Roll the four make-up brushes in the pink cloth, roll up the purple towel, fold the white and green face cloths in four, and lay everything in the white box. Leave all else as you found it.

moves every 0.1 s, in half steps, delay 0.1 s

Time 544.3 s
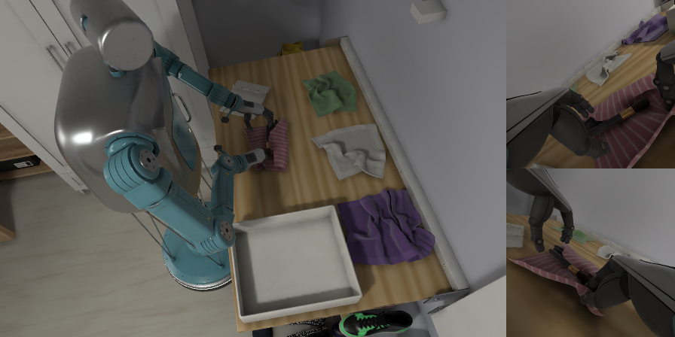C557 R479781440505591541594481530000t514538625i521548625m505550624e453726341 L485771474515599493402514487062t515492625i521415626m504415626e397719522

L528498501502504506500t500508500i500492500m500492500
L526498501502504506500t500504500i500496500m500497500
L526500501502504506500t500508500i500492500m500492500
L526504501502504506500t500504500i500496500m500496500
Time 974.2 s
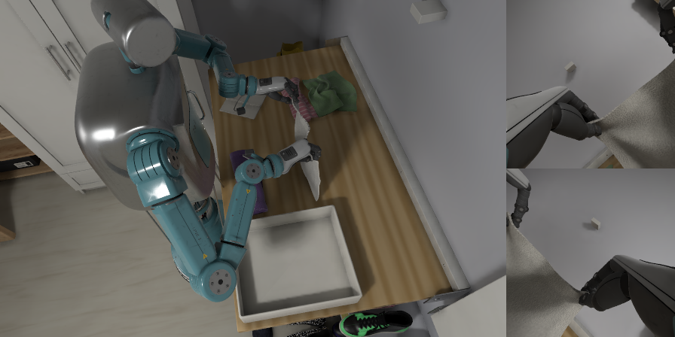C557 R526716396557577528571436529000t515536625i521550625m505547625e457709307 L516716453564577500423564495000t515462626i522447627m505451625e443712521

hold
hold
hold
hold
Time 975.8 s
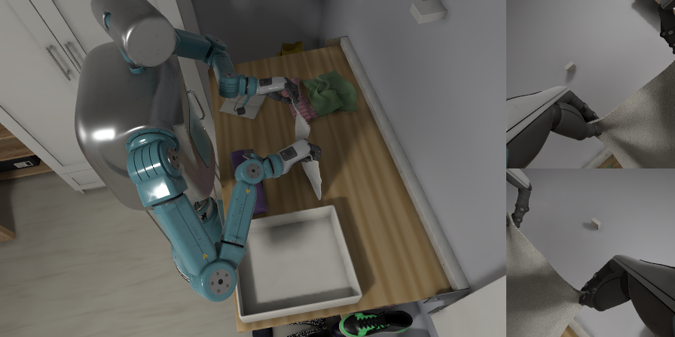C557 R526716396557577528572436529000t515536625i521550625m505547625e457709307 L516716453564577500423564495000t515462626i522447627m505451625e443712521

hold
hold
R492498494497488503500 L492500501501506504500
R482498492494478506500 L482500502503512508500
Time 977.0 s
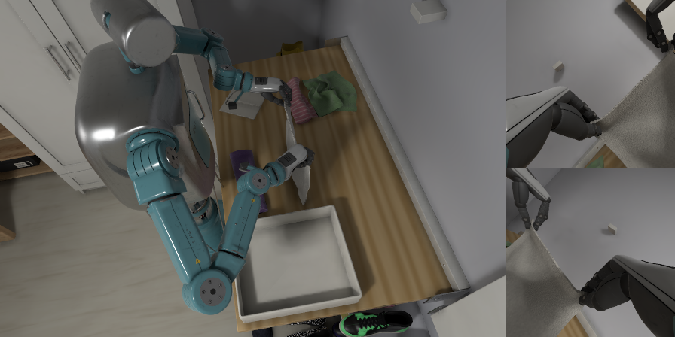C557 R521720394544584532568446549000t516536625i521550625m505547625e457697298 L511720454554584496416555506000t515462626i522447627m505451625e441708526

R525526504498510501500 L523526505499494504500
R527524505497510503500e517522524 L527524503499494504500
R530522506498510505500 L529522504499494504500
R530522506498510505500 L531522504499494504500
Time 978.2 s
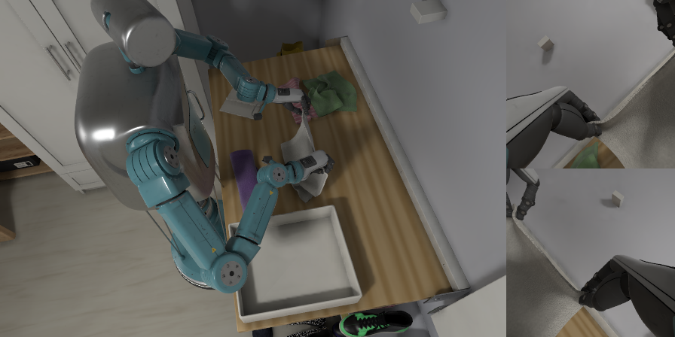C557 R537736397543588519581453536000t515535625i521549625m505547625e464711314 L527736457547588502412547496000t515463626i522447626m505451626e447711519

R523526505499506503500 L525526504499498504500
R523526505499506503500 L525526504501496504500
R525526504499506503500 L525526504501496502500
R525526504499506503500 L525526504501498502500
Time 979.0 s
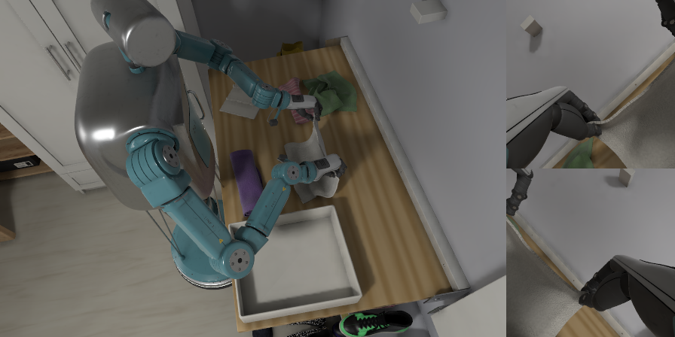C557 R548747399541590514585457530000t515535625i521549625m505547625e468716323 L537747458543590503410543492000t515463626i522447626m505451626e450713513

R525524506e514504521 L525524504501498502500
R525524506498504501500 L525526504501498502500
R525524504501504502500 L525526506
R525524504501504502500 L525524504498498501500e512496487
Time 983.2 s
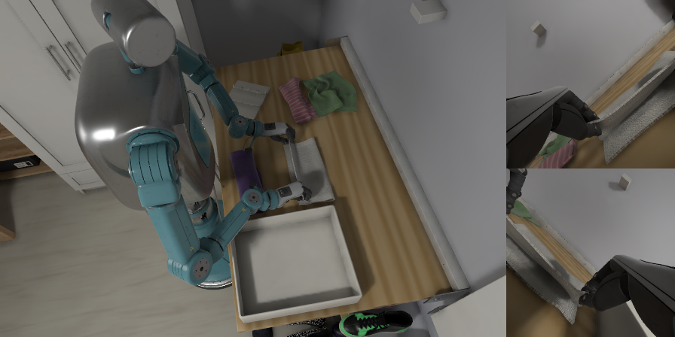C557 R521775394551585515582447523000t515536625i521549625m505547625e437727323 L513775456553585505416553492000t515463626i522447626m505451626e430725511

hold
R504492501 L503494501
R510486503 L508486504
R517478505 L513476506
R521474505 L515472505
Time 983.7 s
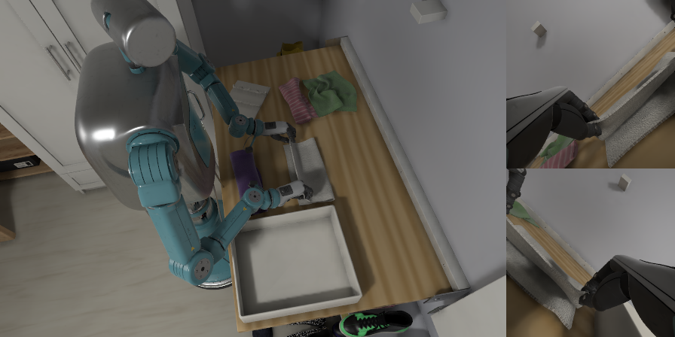C557 R523772395551585515582447524000t515536625i521549625m505547625e439727322 L514772457553585505416553492000t515463626i522447626m505451626e430724512

R524470506 L517470507
R524472506 L520472508
R525474506 L524474506
R529476504 L525476506e519488506
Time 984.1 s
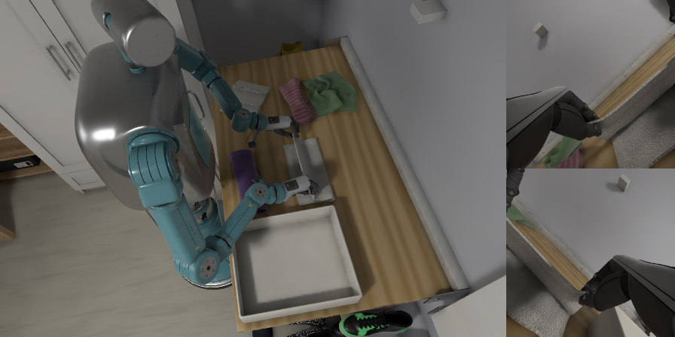C557 R528767396551585515582447524000t515536625i521549625m505547625e444726323 L518767458553585505416553492000t515463626i522447626m505451626e433722514

R534474507498500501500 L529476504e524486506
R539476507 L534476505501500502500
R541476507499500503500 L536478506499500504500
R538480505499500504500 L536478506
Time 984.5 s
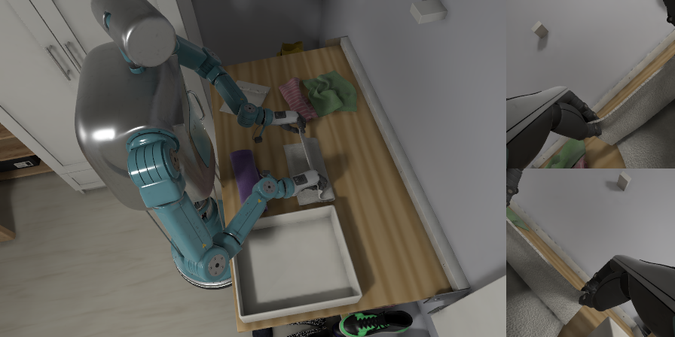C557 R536762397550586514582448524000t515536625i521549625m505547625e451725324 L525762459552586505415552492000t515463626i522447626m505451626e438720514

R529486504 L527484505499502503500
R518492504 L518492504501500502500
R501502502e506496498 L501504502
R484512497 L484512497501500497500
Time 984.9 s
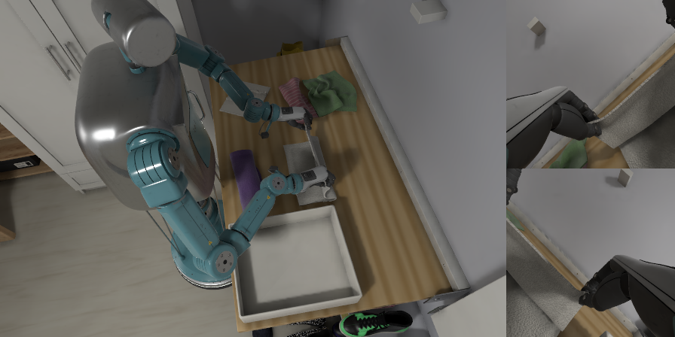C557 R539760398549586514583449524000t515536625i521549625m505547625e455724325 L529760460550586505414551492000t515463626i522447626m505451626e440719514

R474522492501500497500 L473524495
R466530493501500496500 L466530495501500496500
R468532494501500496500 L469532496
R470532494501500496500 L471532496501500496500
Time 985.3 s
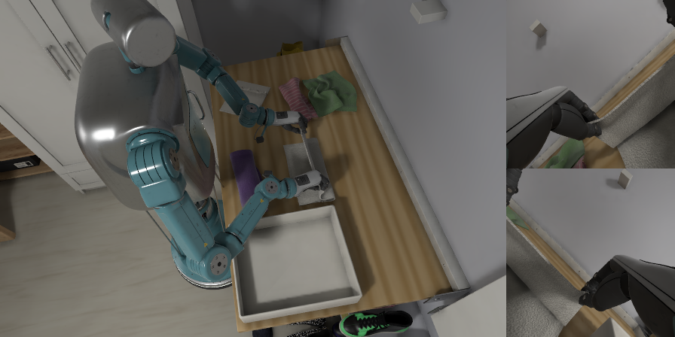C557 R533766397551585514581447524000t515536625i521549625m505547625e448725324 L522766459553585505416553492000t515463626i522447626m505451626e435721513

R475530494 L475530496e486508497
R475530494 L475530496
R477530495501500497500 L478530497
R477532495 L478532497499500498500
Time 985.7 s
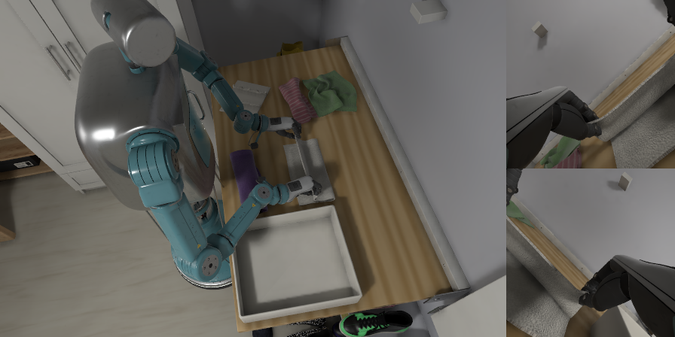C557 R528773396552584515580446524000t515536625i521549625m505547625e442727325 L517773458554584505416554493000t515462626i522447627m505451626e432723512

R477532495 L478532497
R479530495501500497500 L477530495501500497500
R482526496 L482524498501500497500
R487518498e491502503 L487518498
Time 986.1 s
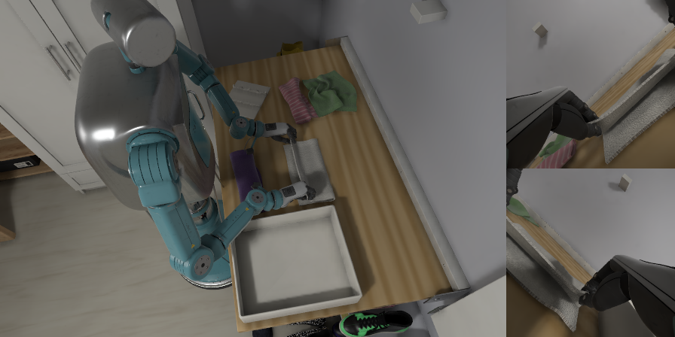C557 R524778395553583516580445523000t515536625i521549625m505547625e437729326 L513778457555583505417556493000t515462626i522447627m505451626e429725511

Re498500501 L494510500
R499502498
hold
hold
hold
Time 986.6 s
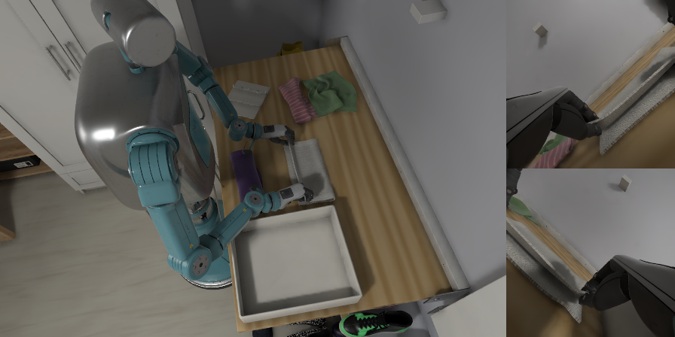C557 R523779395553583515580445523000t515536625i521549625m505547625e436729326 L512779457555583505417556493000t515462626i522447627m505451625e428726510

hold
R502502499
hold
R502500499
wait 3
Rt502525490i498486494m499495497 L500500500499500498500t503474490i497517493m500505497
Rt501510496i500500499m499507500 Lt501490496i499501499m499494499
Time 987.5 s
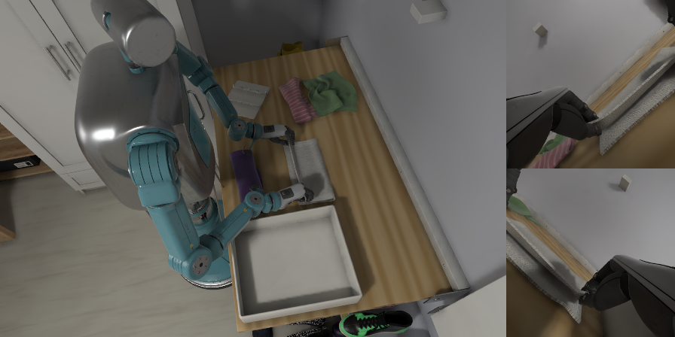C557 R523779395553583515580444523000t516535626i523549625m504548625e436729326 L512779457556583505418556493000t513462626i520446626m505450626e428726510

Rt500493498i499516501m499516500 L500500500500500500500t501509498i500487499m499484500
Rt499486499i498517500m500519500 Lt502516499i502483500m499480500
Rt499483500i499522499m500517500 Lt502519499i501479499m500483500
R500500500t499489500i499513499m500512500 Lt500512500i500490499
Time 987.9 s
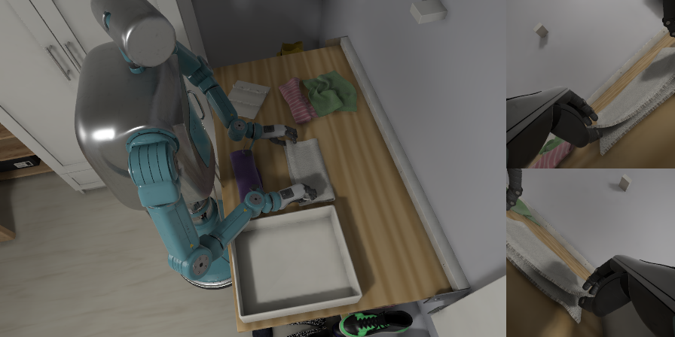C557 R523779395553583515580445523026t515525624i522566626m504566625e436729326 L512779457556583505418556493029t515475624i521431626m504431625e428726510

Rt500496500i499506500m500506500 Lt500504500i500497499m500497500
hold
Rt500501500i500499500 Li500501500
Rt500501500
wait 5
R498500501
hold
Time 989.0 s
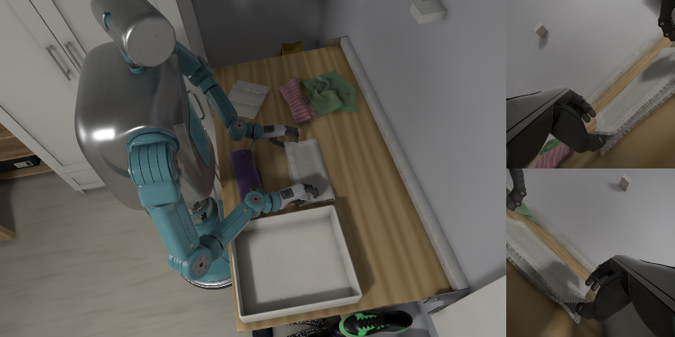C557 R523779395553583515580445523035t515522624i521572625m504572625e436729326 L512779457556583505418556493036t515479624i521428625m504428625e428726510

hold
hold
R494498496t500498500i500502500m500501500 L494500500501500502500t500502500i500498500m500498500
R485498493499502503500t500496500i500504500m500503500 L485498501499500504500t500503500i500497500m500497500
R477494489498502507500t500496500i500504500m500504500 L475494502499500509500t500504500i500496500m500495500
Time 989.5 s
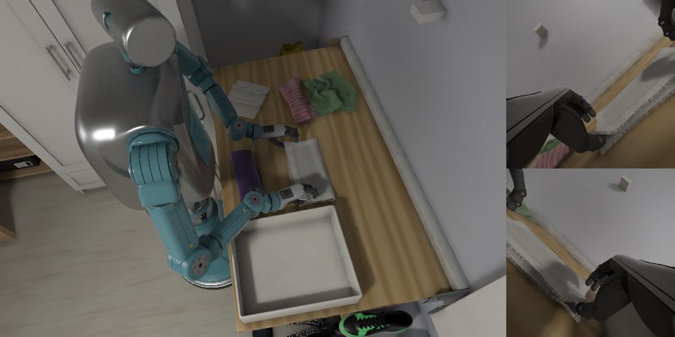C557 R521779394552584515581446523040t515520624i521574625m504574625e435728325 L510779457554584505416554493039t515481624i521426625m504426625e427726511

R473488490497500510500 L472488506500500511500i500497500
R474474492496494512500t500495500i500504500m500505500 L469478509498500513500m500498500e492486531
R475464494495488517500t500497500i500502500m500502500 L469470513497502514500e495480538
R479456495494480519500t500494500i500505500m500505500 L471464515495502515500
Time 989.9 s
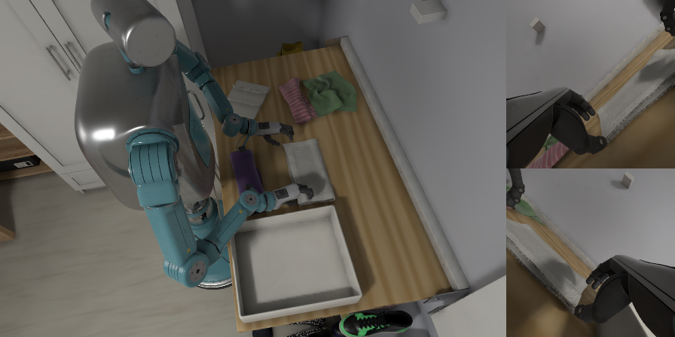C557 R516774392545588514584453528047t515516624i521578625m504578625e437724318 L504775459547588503412547492044t515483624i521424625m504423625e425723517

R486456497492474520500t500498500i500502500m500502500 L478462516493502515500
R494464502493472517500t500496500i500504500m500504500 L488466515494502513500
R502474506493472515500t500498500m500502500 L496472512495502510500
R507478513494472513500t500497500i500503500m500503500 L499478509497500510500
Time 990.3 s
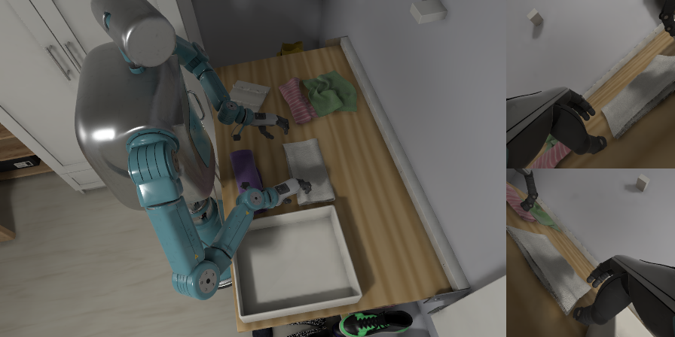C557 R514767392531594516582465546055t515512624i521581625m504582625e448715309 L501768461539592499408538492044t515483624i521424625m504423625e424718523

R511480517495472510500i500502500 L501480508496500508500
R513484525494470508500 L500482506496500508500
R516486528494470508500i500501500 L500484506498500507500
R518486532494468508500 L501484504498500505500
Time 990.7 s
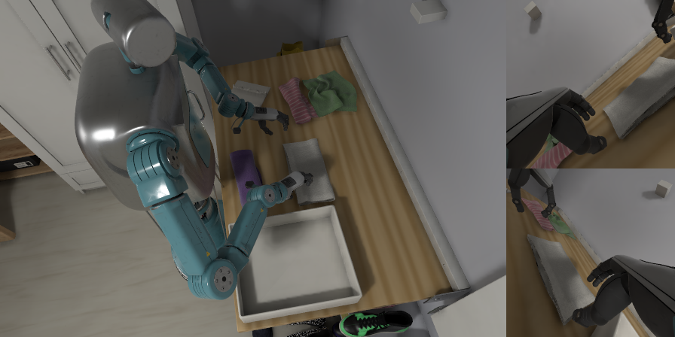C557 R516763398520596518570473566058t515510624i521583625m504583625e460708308 L501764463533594497406533491044t515483624i521424625m504423625e425716526

R518486534494468506500t500499500 L501486504498500505500
R517488534494468506500 L500488506498500505500
R515492537494468506500i500501500m500501500 L500490506498500505500
R517494534494470506500 L500492506498502505500
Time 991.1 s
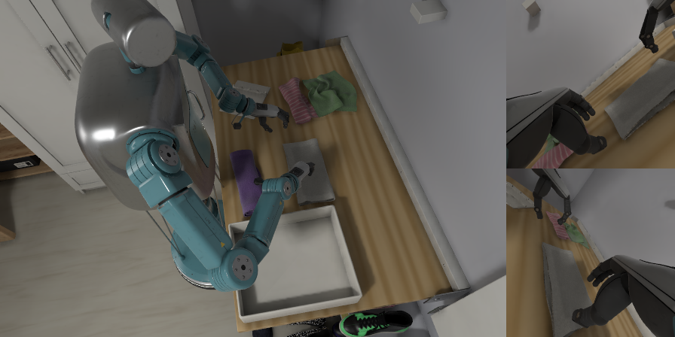C557 R520761405512598516554480582059t515510624i521584625m504584625e473701311 L501761464530595495405529490044t515483624i521424625m504423625e426714528

R516496533493470505500e562460531 L499494504498502505500
R513498531493470505500 L499496504497500503500
R513500529493470505500 L500496506497500503500
R511502530493468505500 L500496506498500505500
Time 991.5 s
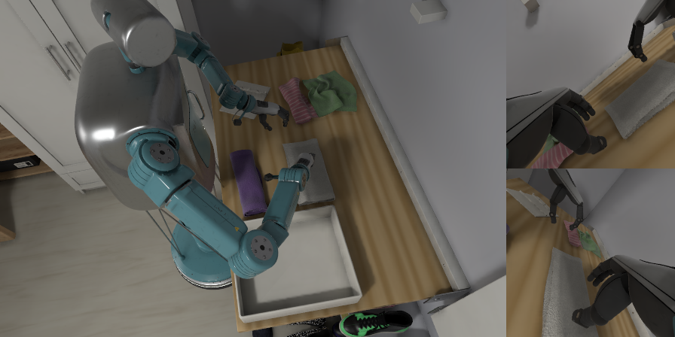C557 R522761411506599514538485591060t515510624i521584625m504584625e485694318 L500761465527596493404526491044t515483624i521424625m504423625e426712529

R513504529492468503500 L502496506498500505500
R513506529492470503500 L501498504497500503500
R511506530492470503500 L502498506497500503500
R511508532492468501500 L502498506497500503500
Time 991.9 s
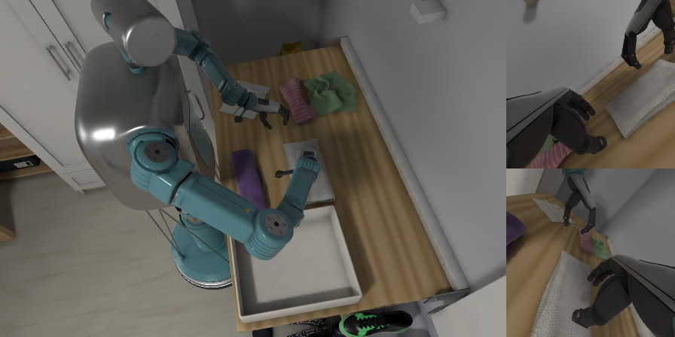C557 R524762417502600509517491598060t515510624i521584625m504584625e494689328 L501760466524597491403523490044t515483624i521424625m504423625e427711530

R511510532492468501500 L504498505497500503500
R510512533494468500500 L504498505497502503500
R509512531494470500500
R508512527496476499500 L501500504498500501500
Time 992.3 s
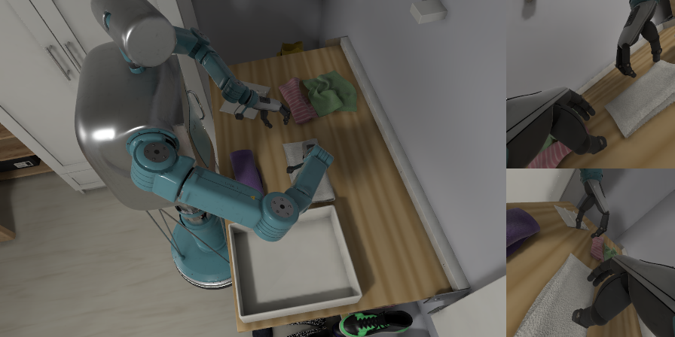C557 R526764423500600504495496600060t515510624i521584625m504584625e497691340 L501760467522597489403521490044t515483624i521424625m504423625e427710532

R507508521497482499500 L501500502498500501500
R503506509497490499500 L501500502
hold
hold
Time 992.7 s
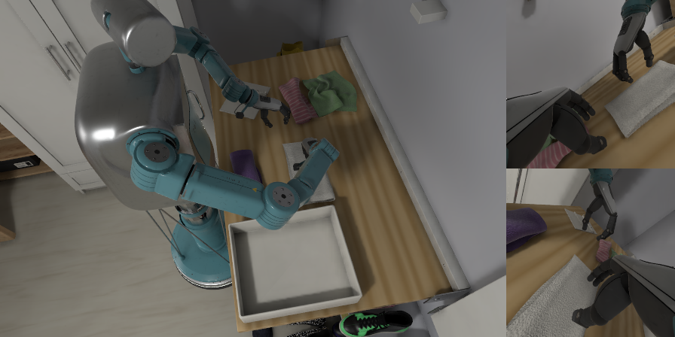C557 R527766426500600502486498599060t515510624i521584625m504584625e498693345 L501760467522597488403521490044t515483624i521424625m504423625e427709532

hold
R501508502500502500500
R501516504500504500500
R499526504501506502500
R499534504501506502500
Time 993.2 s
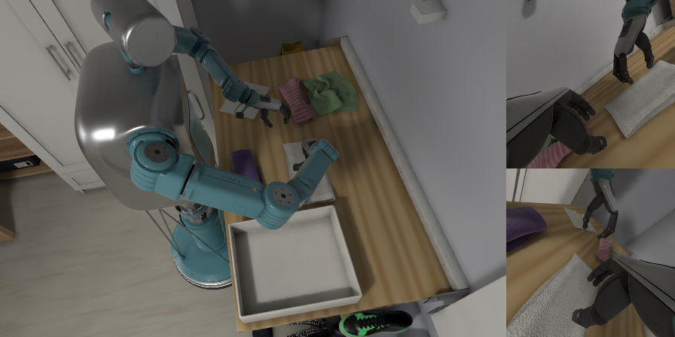C557 R527768426500600502488498599060t515510624i521584625m504584625e497694346 L501760467522597488403521490044t515483624i521424625m504423625e427709532

R501538504
R501538504500504500500
R501538502e495514517
R498538501
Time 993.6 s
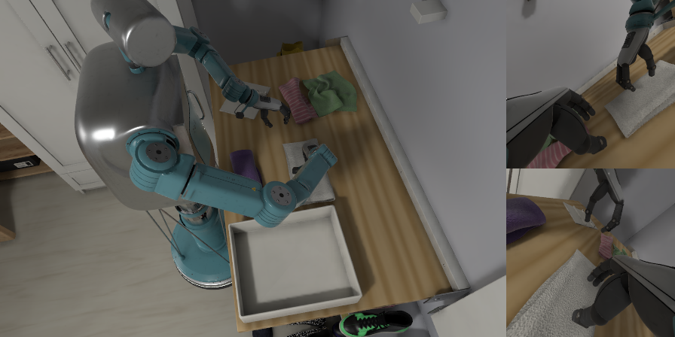C557 R527775427499600503491497600060t515510624i521584625m504584625e495699350 L501760467522597488403521490044t515483624i521424625m504423625e427709532

R500530500
R500522500
hold
hold
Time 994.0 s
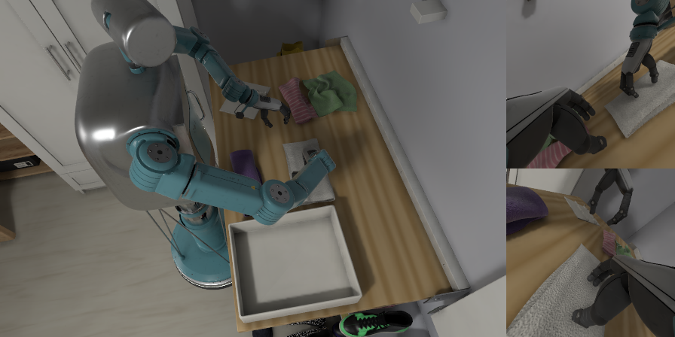C557 R527781427499600503491497600060t515510624i521584625m504584625e494701352 L501760467522597488403521490044t515483624i521424625m504423625e427710532

R500500500
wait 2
R500502500
R500504500
R500506500
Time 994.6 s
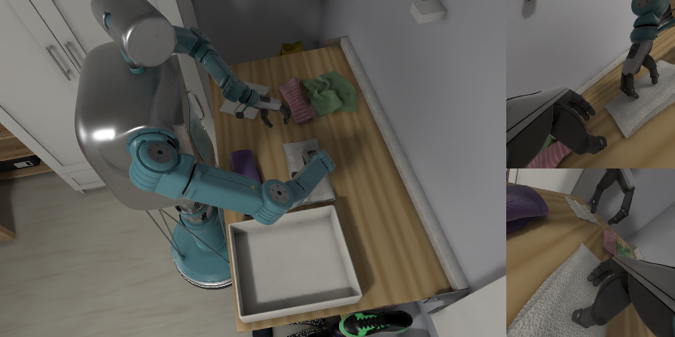C557 R527782427500600503491497600060t515510624i521584625m504584625e494701352 L501760467522597488403521490044t515483624i521424625m504423625e427709532

R500506500
R500506500
R500506500t501500500
R500506500
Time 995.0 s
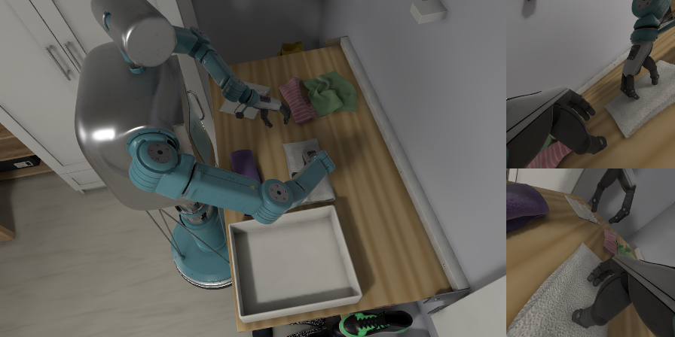C557 R527782427500600503491497600060t515509624i521584625m504584625e494702353 L501760467522597488403521490044t515483624i521424625m504423625e427709532

hold
R499506498
R499508498
Rm501500501
Rt500500501
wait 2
R497508499m500501500
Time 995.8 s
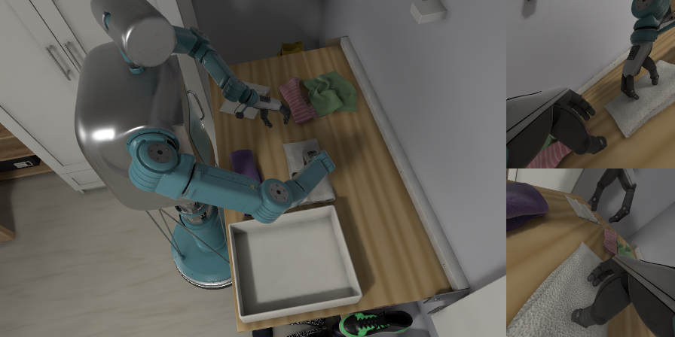C557 R528783427500600502492498600060t516509625i521584626m505584625e494702353 L501760467522597488403521490044t515483624i521424625m504423625e427709532

Rt499500500i500500501
hold
Rm499501500
hold
Rt499501500i500499500m500499500
Rt500503500m500498500
R499506498t500512499i500495499m500496499
Rt501519498i500490499m500493499
Rt501521497i500488499m500492499
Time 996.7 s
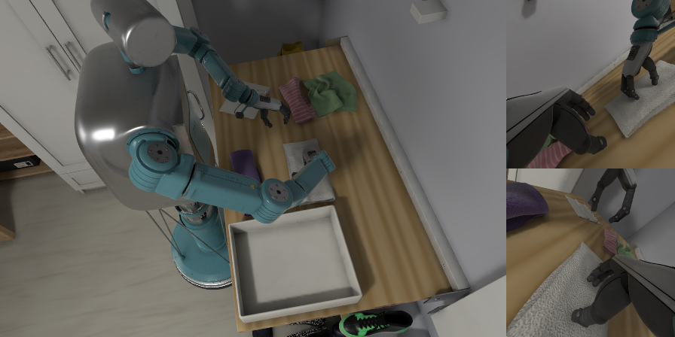C557 R528783427500600502492498600054t515513625i521581626m504582625e494702353 L501760467522597488403521490044t515483624i521424625m504423625e427710532

R497506499503500501500t501519496i500488498m500491499
Rt500511498i500491499m500492500
R497506499502500499500t500503500i500495499m500494500
Rt500499501i500498500
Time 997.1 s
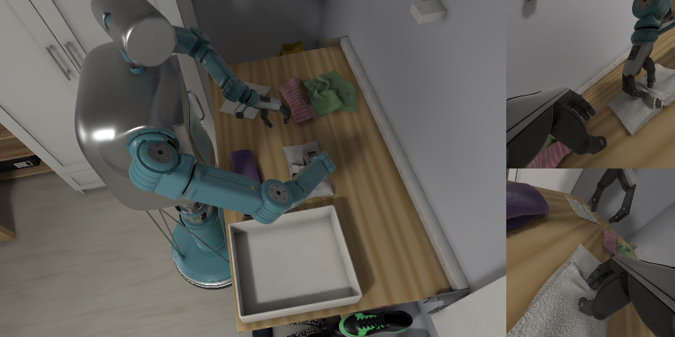C557 R527783427499600503492496600024t516532622i521569624m504571624e493702353 L501760467522597488403521490044t515483624i521424625m504423625e427710532

Rt500496501i500501500m500499500
R499508498t499493502i500502501m500501501
R499508498501500502500t499491502i500504501m500502501
Rt499493502i500501501m500501501
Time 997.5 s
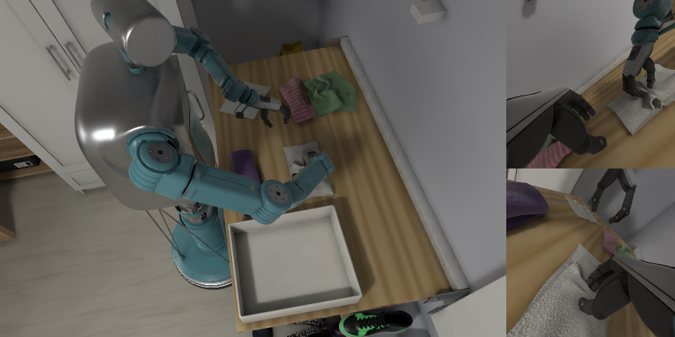C557 R527783428499600505492495600027t516528623i521570625m504570625e493703353 L501759467522597488403521490044t515483624i521424625m504423625e427709532

Rt499493502
R499508496502498499500t499497502m500498501
Rt500500501i500499500m500499500
R499508496t500509498i500494499m500497499
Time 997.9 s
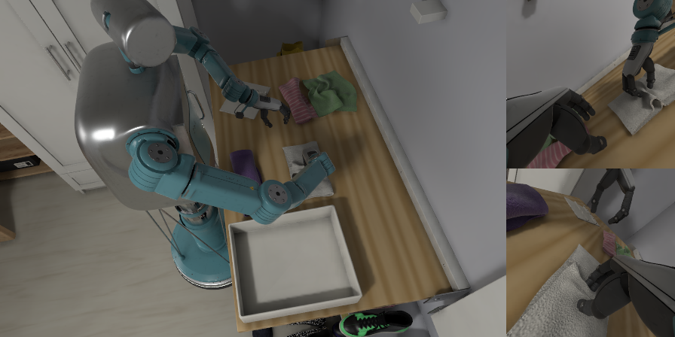C557 R527783428500600506491494599026t516528624i521570625m504570625e493703353 L501759467522597488403521490044t515483624i521424625m504423625e427709532

R499508496t501514496i500490498m500494498
R499506498t500510497i500493498m500496499
Rt500504499i500497499m500498500
Rt500499501m500500501
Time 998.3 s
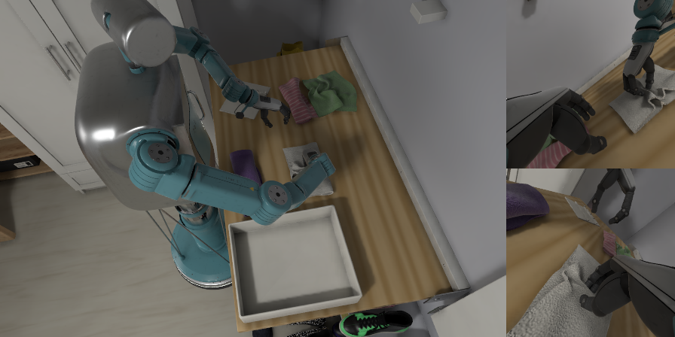C557 R527783427500600506491494599015t516535622i521564624m504566624e493703353 L501759467522597488403521490044t515483624i521424625m504423625e427710532

R499506498t500497501i500501501m500501501
Rt499496501
Ri500501501
hold
Rt500496502i500502501
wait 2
Ri500501500m500500501
Rt500501500i500498500m500498501
R499506496501500502500t500506498i500494498m500496499
R499504496503500501500t501513496i500490497m500494498
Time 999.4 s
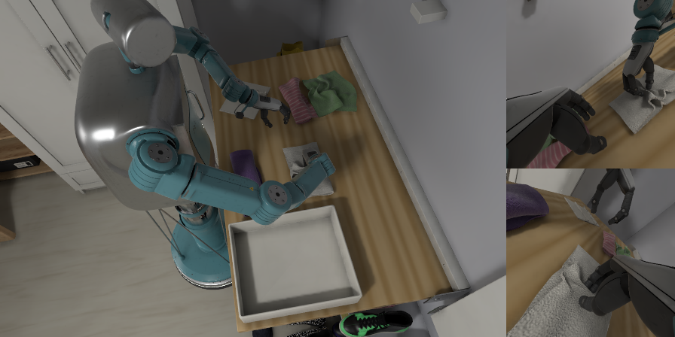C557 R527783428500600506491494599016t516534623i521565625m504565625e493703353 L501760467522597488403521490044t515483624i521424625m504423625e427709532

Rt501515495i500489497m500494498
R500504500502502499500
Rt501513495m500495499
R499504498502500499500t501514495i499490497
